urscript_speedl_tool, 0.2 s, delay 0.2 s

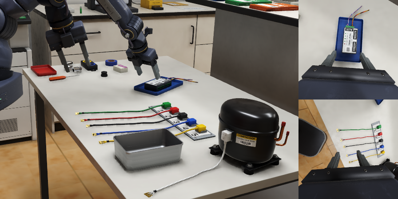R -206 336 1250, 26 94 21, 94 -30 18, 54. L 12 461 1611, 29 87 40, 81 0 -58, 75. Camera 535, 1 33 94, 100 -3 0

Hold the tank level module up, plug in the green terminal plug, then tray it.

speedl(in_tool([0.000, 0.000, 0.000, 0.00, 0.00, 0.00]), a=5) # right
rq_move(130) # right
speedl(in_tool([-0.016, -0.047, -0.136, 0.03, -0.02, -0.02]), a=5) # left
rq_move(80) # left
